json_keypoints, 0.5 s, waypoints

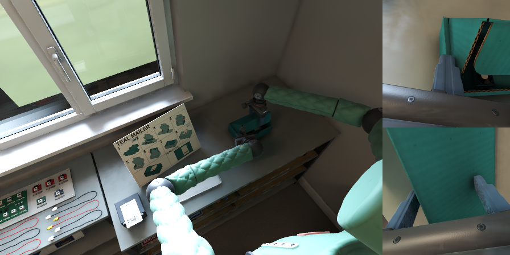R 825 -283 125, -9 -2 -100, 97 21 -9, 80. L 774 -160 85, 82 0 -57, 0 -100 1, 0. Base. Camera 112 257 1180, 58 -13 -80, -26 -96 -4
{"right": {"points": [835.2, -280.9, 244.2, 776.0, -293.7, 129.0, 873.7, -272.6, 120.2]}, "left": {"points": [675.1, -159.6, 153.1, 773.8, -169.6, 84.7, 773.7, -149.6, 84.6]}, "base": [0.0, 0.0, 0.000]}

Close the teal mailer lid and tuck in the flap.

{"right": {"points": [798.2, -291.1, 214.3, 763.9, -298.4, 87.3, 868.9, -275.6, 104.2]}, "left": {"points": [675.5, -160.5, 148.5, 773.9, -170.0, 79.8, 773.8, -149.8, 79.8]}, "base": [0.1, 0.0, 0.001]}
